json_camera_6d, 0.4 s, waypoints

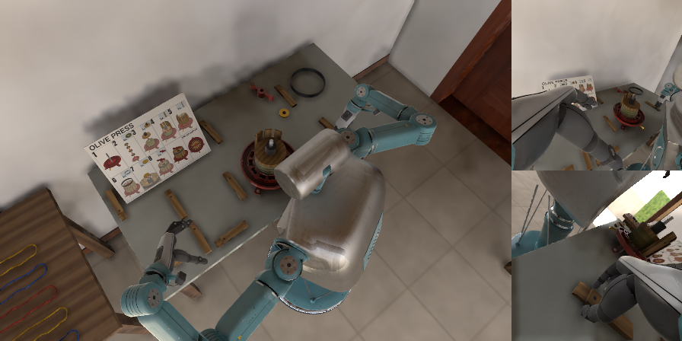R 381 -167 1578, -1 44 90, -76 58 -30, 25, tips 15 19 124, 15 74 125, 6 44 74. L -166 196 949, 63 2 78, 44 81 -38, 96, tips 15 12 123, 21 -106 124, 4 -106 125. Base. Camera 2107, 1 -43 -90
{"right": {"position": [0.381, -0.167, 1.578], "rotation": [0.652, 0.686, -0.323, -0.758, 0.581, -0.295], "gripper": 0.025, "thumb": [0.015, 0.019, 0.124], "index": [0.015, 0.074, 0.125], "middle": [0.006, 0.044, 0.074]}, "left": {"position": [-0.166, 0.196, 0.949], "rotation": [0.641, -0.585, -0.497, 0.444, 0.811, -0.381], "gripper": 0.096, "thumb": [0.015, 0.012, 0.123], "index": [0.021, -0.106, 0.124], "middle": [0.004, -0.106, 0.125]}, "base": [0.000, 0.000, 0.000]}

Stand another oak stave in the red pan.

{"right": {"position": [0.381, -0.165, 1.584], "rotation": [0.652, 0.687, -0.322, -0.758, 0.582, -0.293], "gripper": 0.025, "thumb": [0.015, 0.018, 0.124], "index": [0.015, 0.074, 0.125], "middle": [0.006, 0.043, 0.075]}, "left": {"position": [-0.166, 0.196, 0.949], "rotation": [0.641, -0.585, -0.497, 0.444, 0.811, -0.382], "gripper": 0.096, "thumb": [0.015, 0.012, 0.123], "index": [0.021, -0.106, 0.124], "middle": [0.004, -0.106, 0.125]}, "base": [0.000, 0.000, 0.000]}
